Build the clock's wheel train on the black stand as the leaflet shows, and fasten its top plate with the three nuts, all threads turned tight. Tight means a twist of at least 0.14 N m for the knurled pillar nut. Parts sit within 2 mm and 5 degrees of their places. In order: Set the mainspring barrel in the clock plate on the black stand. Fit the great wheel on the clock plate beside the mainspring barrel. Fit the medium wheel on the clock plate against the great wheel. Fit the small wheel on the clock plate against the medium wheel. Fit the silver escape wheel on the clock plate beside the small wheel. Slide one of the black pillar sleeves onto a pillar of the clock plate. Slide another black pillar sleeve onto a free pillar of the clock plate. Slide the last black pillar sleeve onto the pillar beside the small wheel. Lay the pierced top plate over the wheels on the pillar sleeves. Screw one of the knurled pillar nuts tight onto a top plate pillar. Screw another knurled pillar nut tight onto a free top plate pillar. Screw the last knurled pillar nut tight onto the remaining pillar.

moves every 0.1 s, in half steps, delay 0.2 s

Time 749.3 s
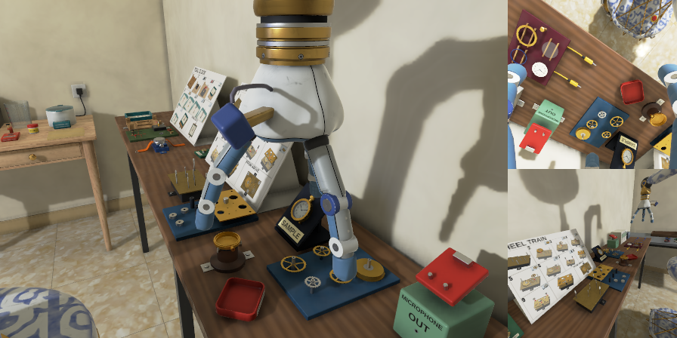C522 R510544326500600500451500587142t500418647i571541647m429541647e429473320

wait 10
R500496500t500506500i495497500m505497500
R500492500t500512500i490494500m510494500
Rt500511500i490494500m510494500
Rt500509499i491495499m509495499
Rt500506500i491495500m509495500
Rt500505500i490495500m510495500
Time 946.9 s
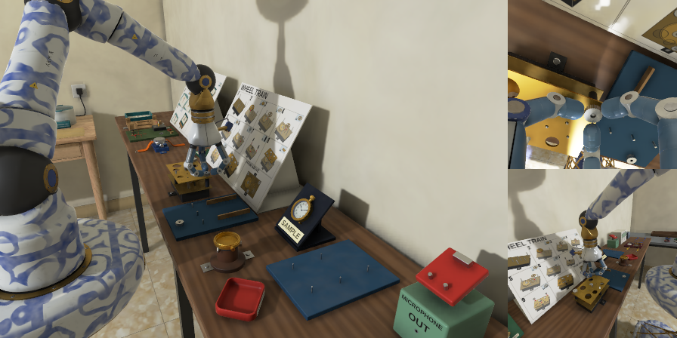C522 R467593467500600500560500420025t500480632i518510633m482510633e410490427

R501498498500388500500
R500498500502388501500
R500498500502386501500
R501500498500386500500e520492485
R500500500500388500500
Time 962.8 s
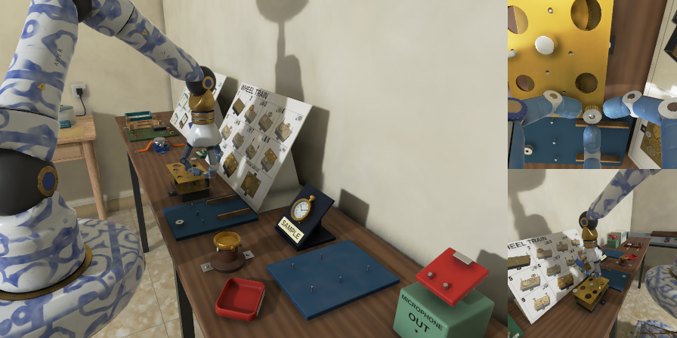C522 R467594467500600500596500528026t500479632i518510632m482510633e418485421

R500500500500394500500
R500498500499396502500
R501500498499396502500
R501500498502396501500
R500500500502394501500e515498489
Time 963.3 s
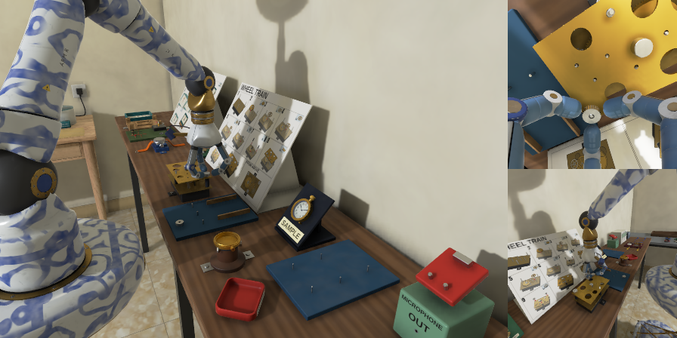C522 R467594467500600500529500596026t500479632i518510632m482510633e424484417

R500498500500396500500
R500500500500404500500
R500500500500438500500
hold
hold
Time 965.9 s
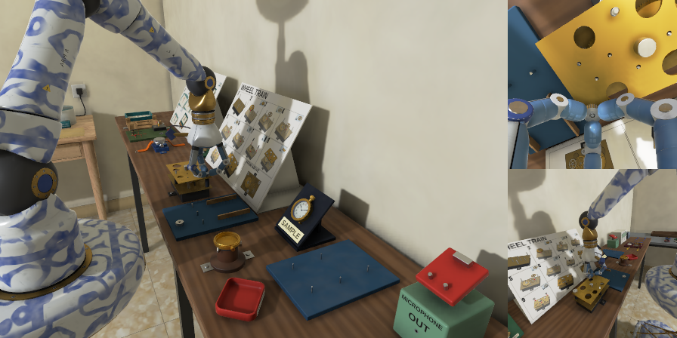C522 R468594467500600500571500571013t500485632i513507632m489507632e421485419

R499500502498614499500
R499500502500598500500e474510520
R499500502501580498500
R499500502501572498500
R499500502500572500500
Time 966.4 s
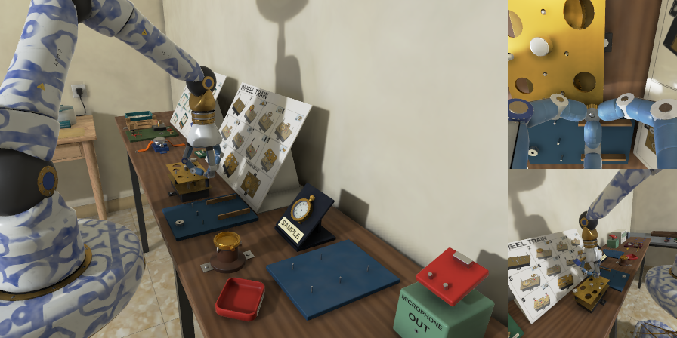C522 R467594467500600500597500477013t500485632i513507632m489507632e414487424

R500500503500572500500
R500500503498572499500m512490490
R500500503498572499500
R500500503500572500500
R502500501500570500500e479514516
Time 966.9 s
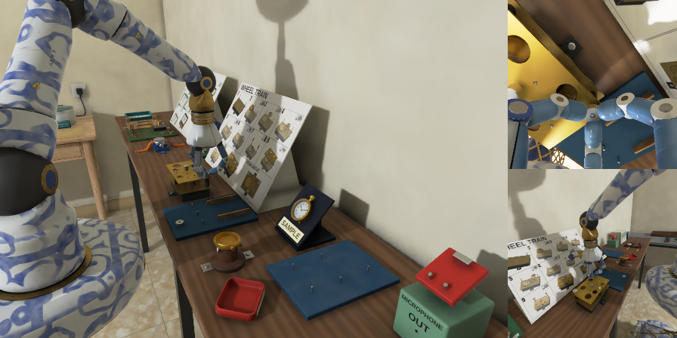C522 R467594467500600500556500417013t500485632i513507632m489508632e410490427

R502500501500570500500
R502500501498572499500
R502500501498572499500t500508495i484495489m510487489
R502500501500572500500
R502502501500572500500i483498489m509485489
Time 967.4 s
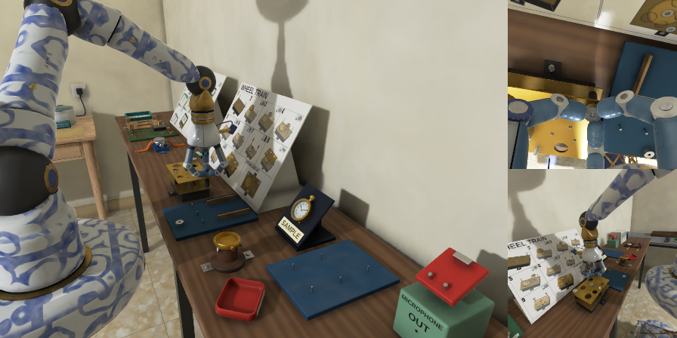C522 R467594467500600500499500400013t500485631i515505632m491510633e405493431

R500502500498572499500
R500502500498568499500e479522519
R500502500500542500500i482499489m508484489
R501502498500516500500
Ri481500488m508483488
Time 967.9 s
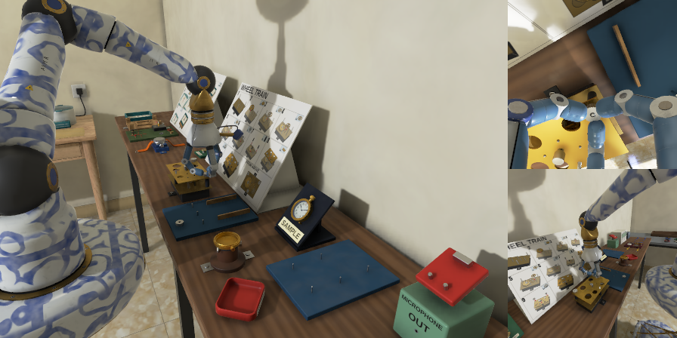C522 R467593467500600500440500420014t500485631i516504632m491510633e401497435

hold
Rt500506497i487498492m508488491
Rt500502499i495500498m502495498
Rt500499500i501500500m499500500
Rt500498500i501501500m499501500
Rt500498500i502501500m498501500
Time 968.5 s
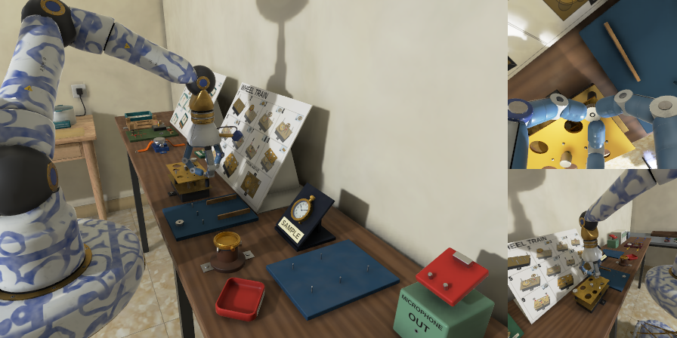C522 R467593467500600500437500422014t500485631i515504632m490510633e401498435

Rt500497500i503502500m497502500
Rt500496500i504502500m495502500
Rt500497500m496502500
Ri501503500m495500500
Rt500499501i499504500m496499500
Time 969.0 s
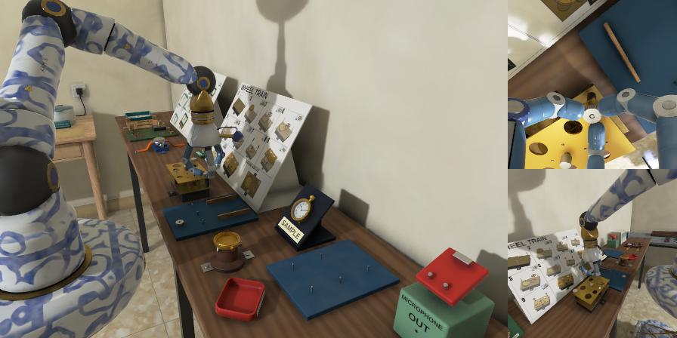C522 R467594467500600500437500422023t500480631i519506632m486513632e401498435

R500498500m497498500
R500490500i499502501
R500480500
R500476500
R500478500i500501500
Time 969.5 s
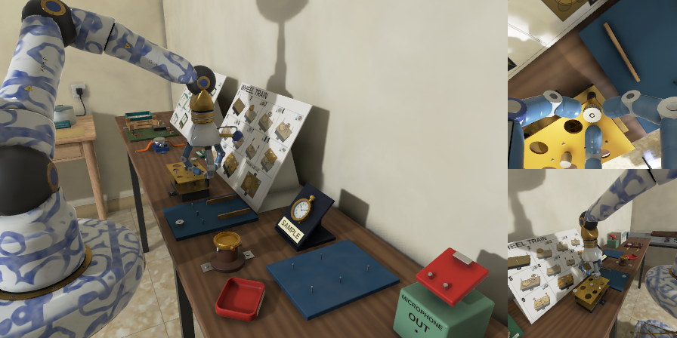C522 R467592467500600500437500422026t500479632i518510633m482511633e400497434

hold
R500496500
hold
hold
R500500497500492500500t500501500i499499500m501499500
R499500492500480500500t500503498i495497497m504497497
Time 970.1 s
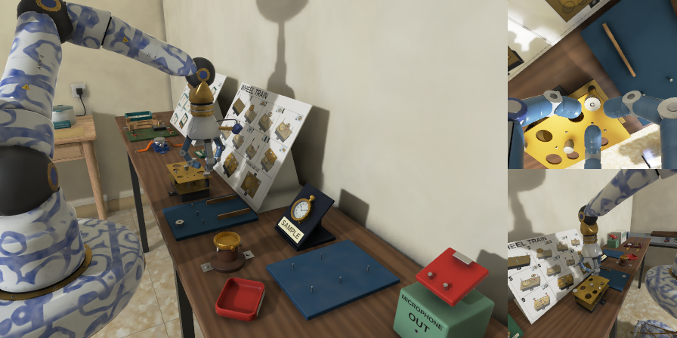C522 R467589467500600500437500422026t500479632i518511633m482511633e400496433

R497500485500464500500t500501500i499499499m501499499
R497498479500448500500t500503499i495497498m504497498
R493498476500436500500t500501501i501500501m500500501
R493500474500432500500t500501500i498499500m501499500
R492500472500430500500t500500501i502501502m499501502e510474469
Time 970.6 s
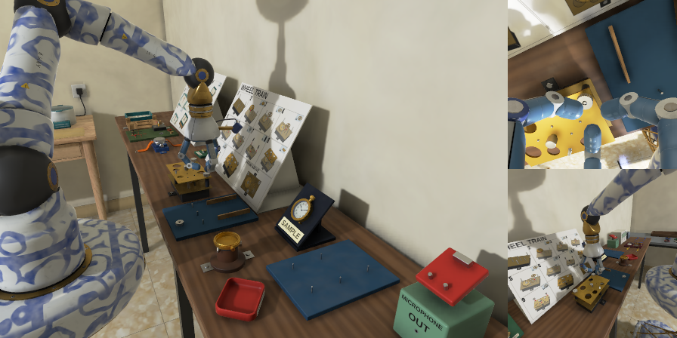C522 R466589463500600500472500404018t500482632i514508631m485508631e402491428

R493498471500428500500i501501501
R493498474500428500500
R494498472499428502500
R494500472499430502500
R492500472500430500500
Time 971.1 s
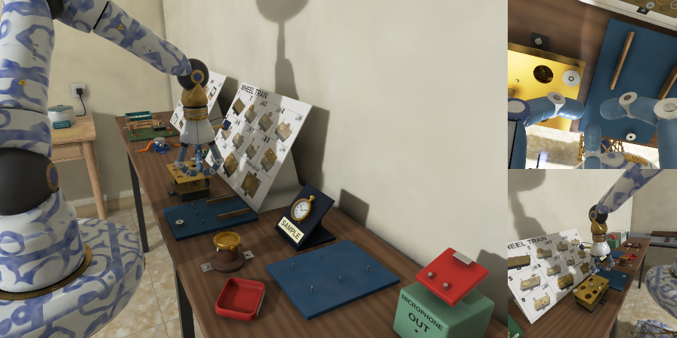C522 R465589456500600500532500405020t500482633i516509632m484509633e406483418

R493498474500428500500
R493498474500428500500
R494500472500430500500
R494500472499430502500
R492500472499428502500
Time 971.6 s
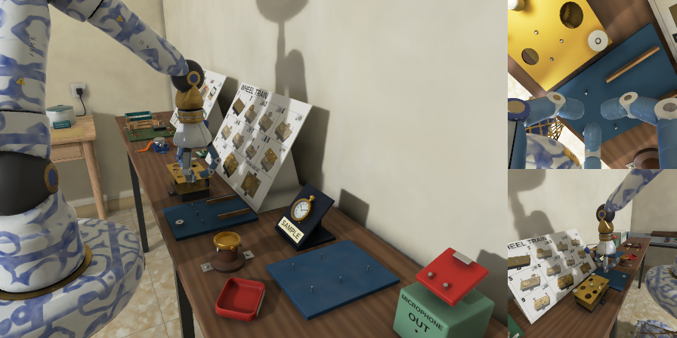C522 R463589449501600500584500446020t500482633i516509632m484509633e410478408

R492500472500428500500
R493498474500430500500
R494498472499430502500
R494500472499430502500
R493500474500430500500
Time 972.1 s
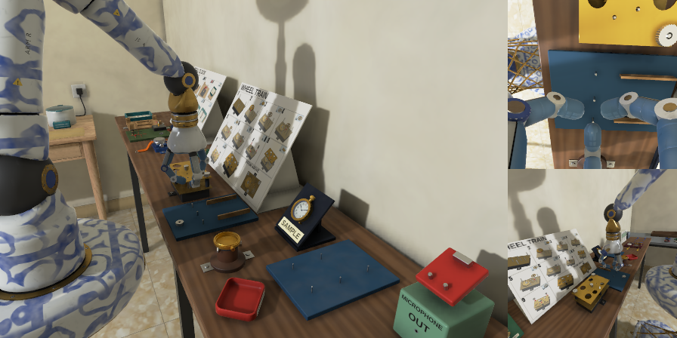C522 R461588441500600500599500511020t500482633i516509632m484509633e414474398

R493500474500428500500
R493498474500428500500
R493500474499428502500
R495502475499430502500
R495504478500430500500
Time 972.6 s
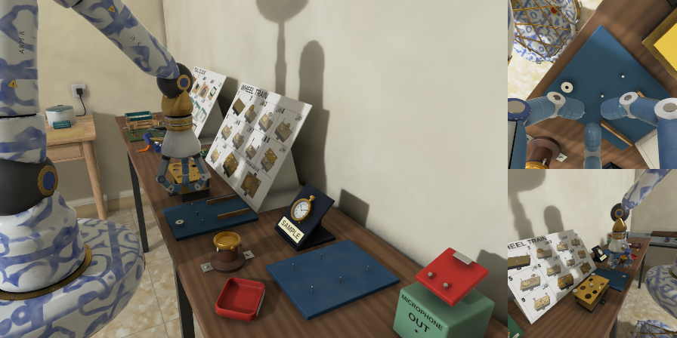C522 R459588434500600501570499571020t500482633i516509632m484509633e415472390

R495506481500430500500
R496508483500440500500
R497510487499454502500
R497518487499472502500
R496526486500488500500
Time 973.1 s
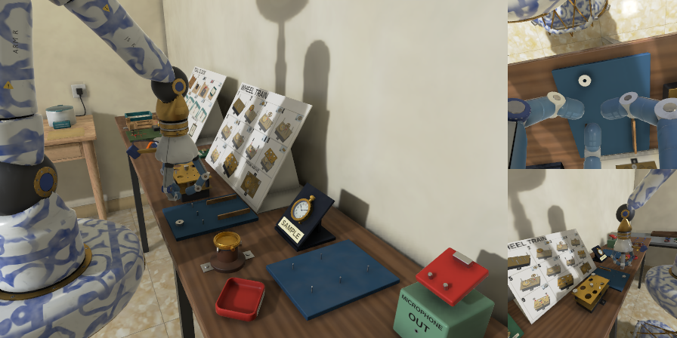C522 R458590428500600501516499599020t500482633i516509632m484509633e415472387

R496530489
R499528494e500506528
R501516498
hold
hold
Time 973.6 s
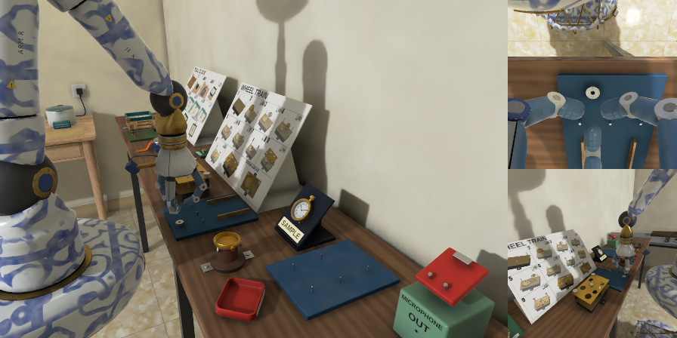C522 R457597426500600500507500600020t500482633i516509632m484509633e416473392

hold
R497512500
R496524499
R497530500
R497530500
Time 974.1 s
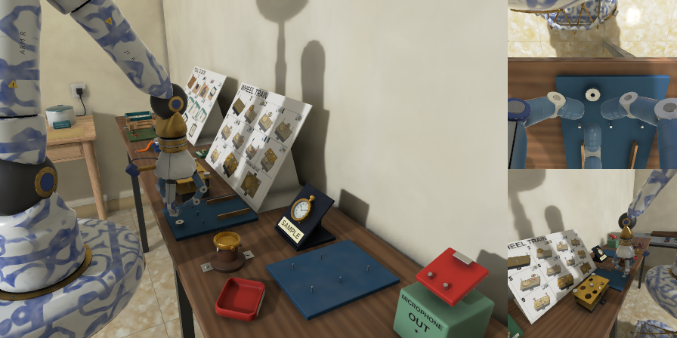C522 R457599426500600500507500600020t500482633i516509632m484509633e417473395

R498526499
R498522499
R500512500
R500504500
hold
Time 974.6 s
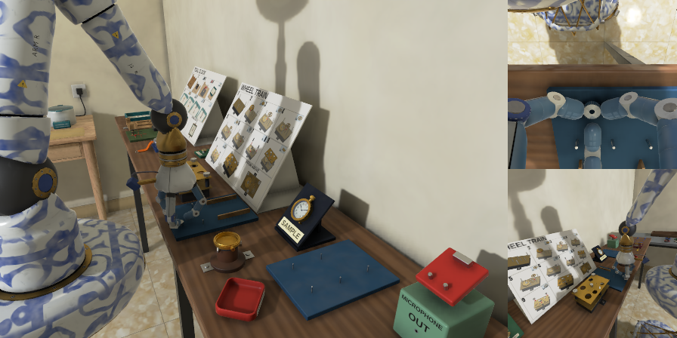C522 R456606426500600500507500600020t500482633i516509632m484509633e419476401

hold
Rt500503500i498499500m502498500
Rt500505500i496498500m504497500
Rt500505500m504497500
Rt500504500i496497500m505497500
Rt500499500i496497500m500500499
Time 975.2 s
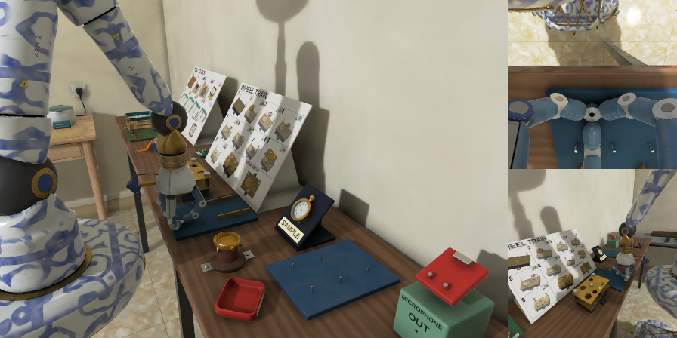C522 R457606426500600500507500600013t500486633i513507633m487508633e419476401

Rt500501499i498499499m502499498
Rt500503497i496498496m505497496
Rt500504497i496498496
R501500498
R500492500i497498498
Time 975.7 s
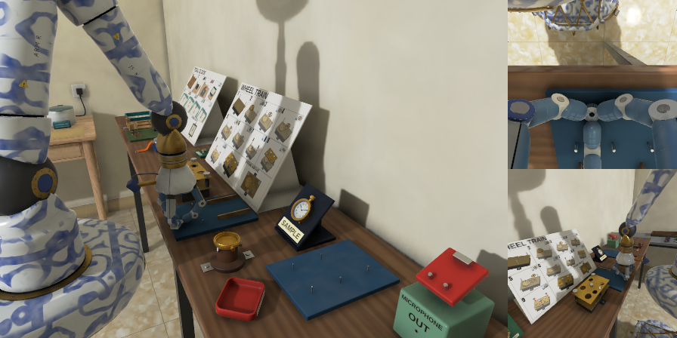C522 R457606426500600500507500600013t500486633i512507632m487507633e419476401

R500484500t500503498
R500480500
R501478498
R500474500
R499474502
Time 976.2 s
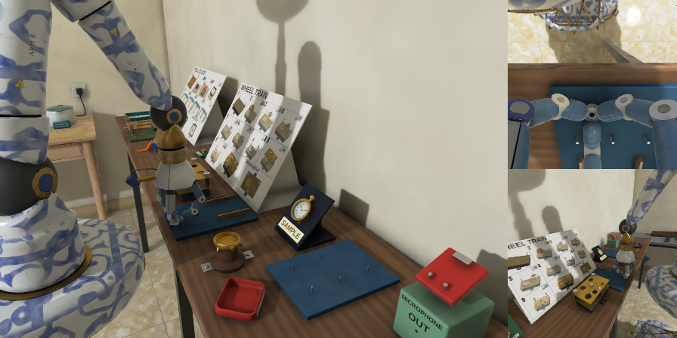C522 R457602426500600500507500600013t500486632i512507632m487507633e418474397

R500484500
hold
hold
R500492500500492500500
R500482500500482500500
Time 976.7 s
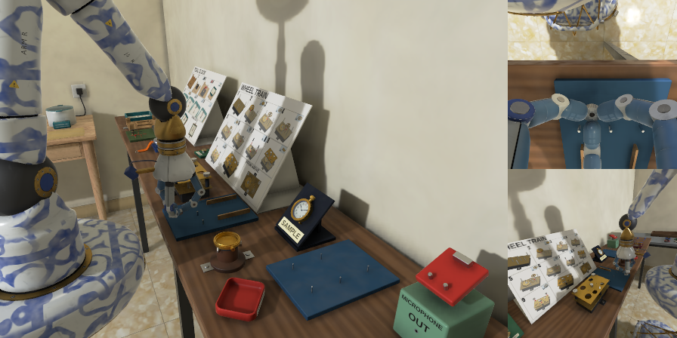C522 R457599426500600500507500600013t500486632i512507632m487507633e416473393

R500468503500468500500
R498460509500454500500
R495460519500444500500i497497497
R492468532500440500500i497496497
R489480548500440500500t500504498i496496497m506497497
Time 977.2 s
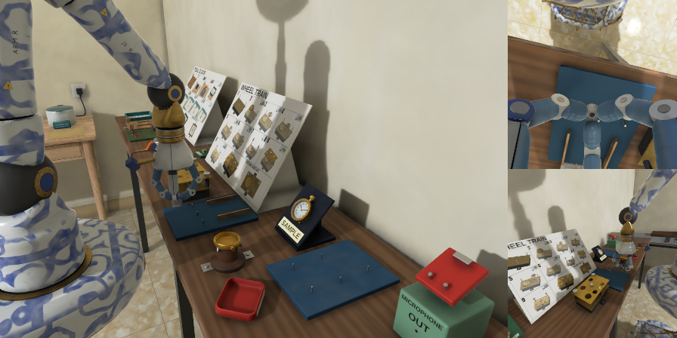C522 R456589429500600501467500594013t500486632i512507632m487507633e415471385

R487490557500438500500
R485496563500438500500
R485500565500438500500m506497496
R485500565500438500500
R485500565502438501500e494512545
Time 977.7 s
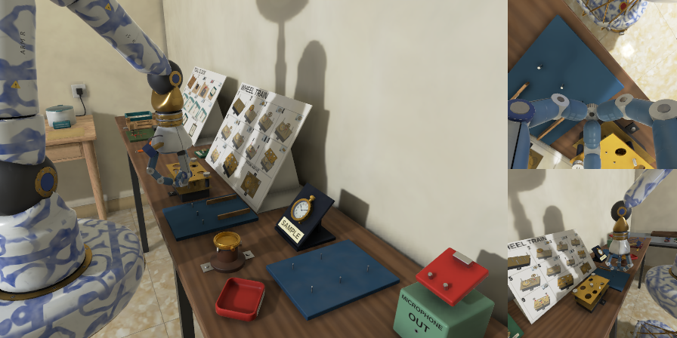C522 R452588443500600500424500565012t500486633i512507632m487507633e415473393

R482500566502438501500
R482500566502438501500
R485500565502438501500
R486500564503440500500
R487500557501446498500
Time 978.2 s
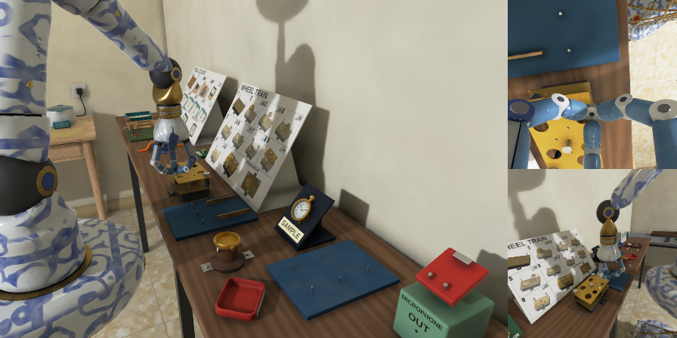C522 R448588461500600499401500511012t500485633i512507632m487507633e415477405

R489500545500456500500
R493506528502472501500
R497510513502486501500
R499506504
hold
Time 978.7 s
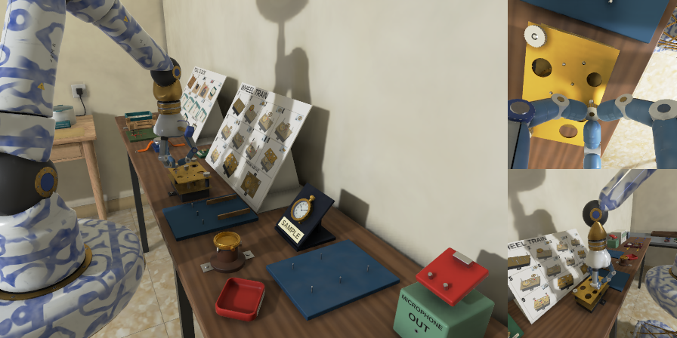C522 R445589472500600499403500476012t500485633i512507632m487507633e416480412

R500500500
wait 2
R498502499
R498504499
R500504500
R500506500
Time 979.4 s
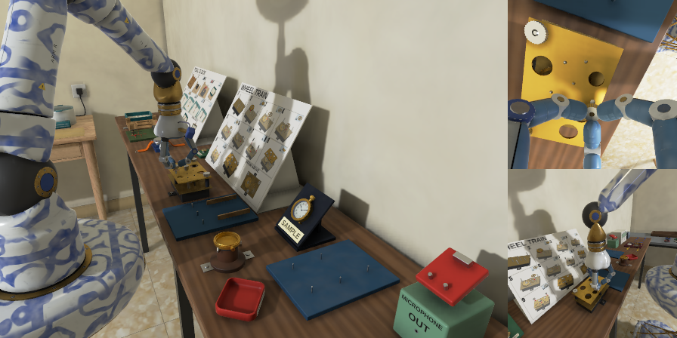C522 R445590472500600500403500476012t500485633i512507632m487507633e416480412

R500508500
R500510500
hold
Rt500503498i498497498m504497497
Ri497497498
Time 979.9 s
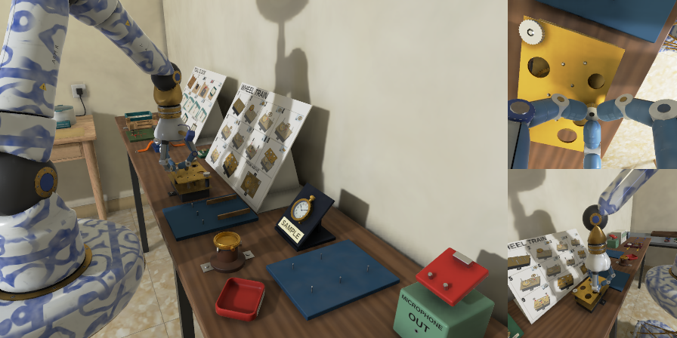C522 R445592472500600500403500476012t500485633i512507632m488507633e416481413

R500500500
Rt500504497i496497497
R500502500m504497497
R502504501
Rt500505497i495496496
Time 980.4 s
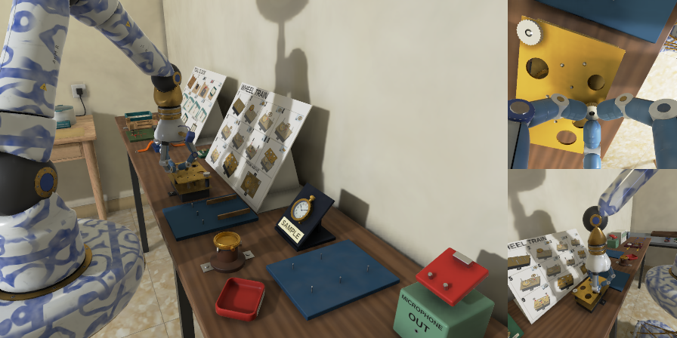C522 R445592472500600500403500476012t500485633i513507632m488507632e416481413

R502506501501508498500i494496496m505496497
R500506500509546492500t500506496i493495495m506495496
R500506500519588487500e463490485
R500504500516610493500t500506497
R500504500512618502500i493495496
R502504501508618506500
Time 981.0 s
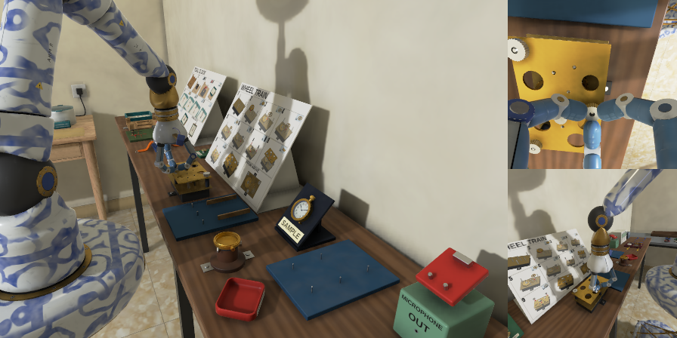C522 R445592472507599507405505530013t500485633i513507631m487507633e411479411

R502504501508618509500e473508517
R502504501509618508500
R500504500509618508500
R500504500509618508500
R500504500509618508500e468512517
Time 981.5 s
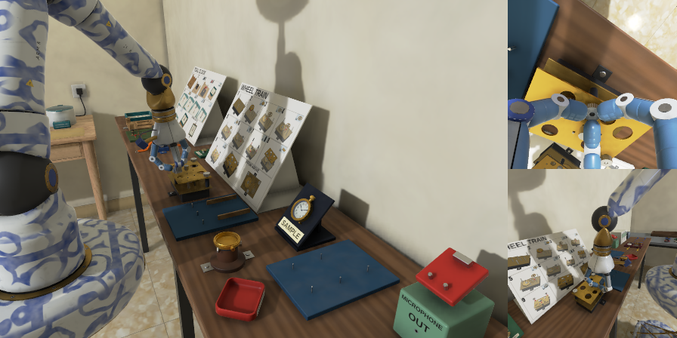C522 R445592472508599507484494599012t500486632i513507632m488507633e404481414

R499504502509618508500
R499504502509618508500
R499504502511618509500e464518519
R499504502509618508500
R499504502509618508500
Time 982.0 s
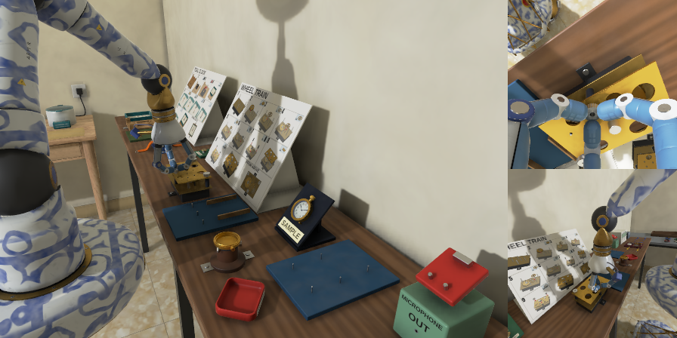C522 R445592472508599507581490558012t500486632i513507633m488507633e395484418

R499504502509616508500e459526521
R499504502509618508500
R499504502509618508500
R499504502509618508500e457536524
R499504502509618508500
